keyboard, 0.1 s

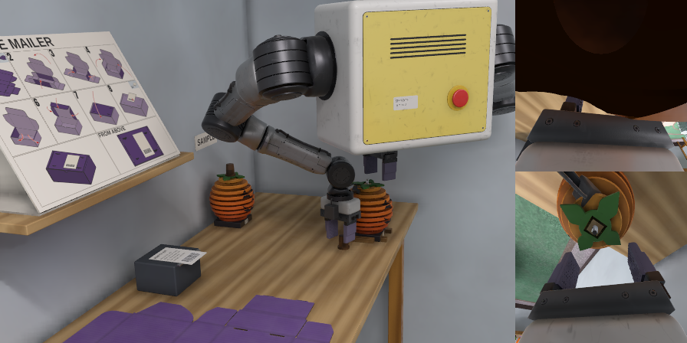R 321 413 1591, 0 100 1, -37 0 93, 79. L 196 551 1478, 0 100 0, 70 0 -71, 46. Base. Camera 592, -1 24 97, 100 5 0

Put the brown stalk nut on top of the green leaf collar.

R> d19 r2 w7 L> f6 x26
